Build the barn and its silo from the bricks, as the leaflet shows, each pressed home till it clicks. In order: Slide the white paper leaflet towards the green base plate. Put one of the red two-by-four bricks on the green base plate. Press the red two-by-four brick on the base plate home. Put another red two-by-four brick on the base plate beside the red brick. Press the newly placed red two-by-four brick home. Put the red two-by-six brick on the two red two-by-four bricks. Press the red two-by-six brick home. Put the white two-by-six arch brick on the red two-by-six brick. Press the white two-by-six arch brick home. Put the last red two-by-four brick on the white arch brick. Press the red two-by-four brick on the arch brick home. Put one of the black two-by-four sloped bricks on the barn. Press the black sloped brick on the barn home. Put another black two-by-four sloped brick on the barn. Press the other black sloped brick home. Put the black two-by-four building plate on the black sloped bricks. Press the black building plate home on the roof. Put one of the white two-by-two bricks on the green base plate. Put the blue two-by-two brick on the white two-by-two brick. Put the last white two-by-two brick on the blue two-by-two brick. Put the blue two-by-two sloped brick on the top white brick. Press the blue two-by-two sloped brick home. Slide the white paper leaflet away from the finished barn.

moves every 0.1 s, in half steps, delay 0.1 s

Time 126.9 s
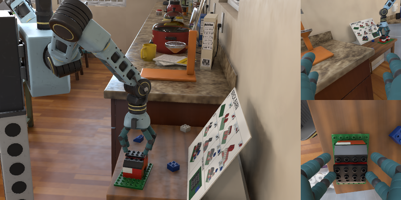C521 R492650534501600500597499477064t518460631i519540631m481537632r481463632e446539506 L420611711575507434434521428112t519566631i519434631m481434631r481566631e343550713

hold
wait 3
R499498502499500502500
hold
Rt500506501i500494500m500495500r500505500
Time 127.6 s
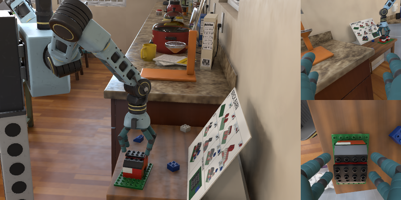C521 R492649534500600500597500477064t518460631i519540631m481540632r481460631e446539506 L420611711575507434434521428112t519566631i519434631m481434631r481566631e343550713

R498502499t500512501i500488500m500489500r500512500
Rt500512500i500488500m500489500
R498502499t500512500i500488500m500488500r500512500
Rt500506500i500493500r500511500
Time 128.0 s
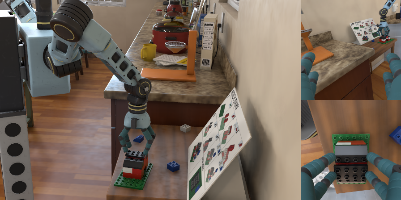C521 R492650534500600500597500477043t518471631i519530631m481531632r481469632e446539506 L420611711575507434434521428112t519566631i519434631m481434631r481566631e343550713

Rt500506500i500494500m500500499r500500499
Rt500502500i500498500m500496499r500503499
Rt500507498i500490497m500486497r500513497
Ri500492498m500487498r500512498
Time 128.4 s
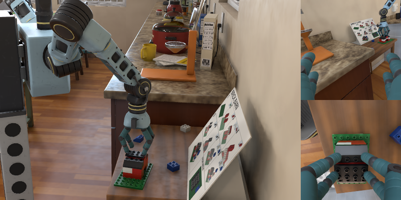C521 R491650534500600500597500477030t518478631i519524631m481530632r481470631e447539506 L420611711575507434434521428112t519566631i519434631m481434631r481566631e343550713

Rt500505498i500492497m500487497r500513497
Ri500496499r500512497
R500500500t500503500i500496499m500489498r500510498
R500498500i500496499m500488497r500512497
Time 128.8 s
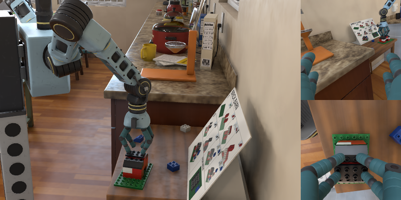C521 R491649534500600499597500477016t518483629i519515629m481526631r481475631e446539506 L420611711575507434434521428112t519566631i519434631m481434631r481566631e343550713

R500496500t500503499i500495499m500486497r500513497
R498494499t500494501i500507502m500495500r500505500
R498494499t500493502i500509503m500494500r500506501
Rr500507500
